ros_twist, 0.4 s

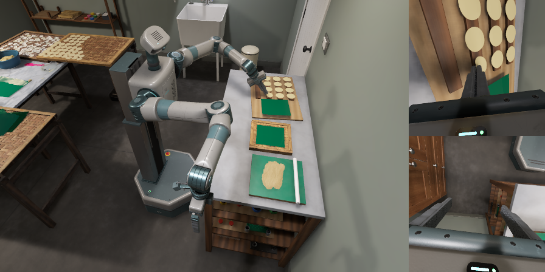R 496 -636 1050, 0 0 -100, 0 100 0, 128. L 677 462 907, 59 10 -80, 79 13 60, 2. Base. Camera 637 -1054 1971, -19 66 -72, 96 26 -1

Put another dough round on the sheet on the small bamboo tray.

right_twist: {linear: {x: 0.000, y: 0.000, z: 0.000}, angular: {x: 0.00, y: 0.00, z: 0.00}}
right_gripper: {position: 0.128}
left_twist: {linear: {x: 0.041, y: -0.123, z: 0.128}, angular: {x: 0.00, y: -0.02, z: -0.11}}
left_gripper: {position: 0.004}
cmd_vel: {linear: {x: 0.000, y: 0.000}, angular: {z: 0.000}}
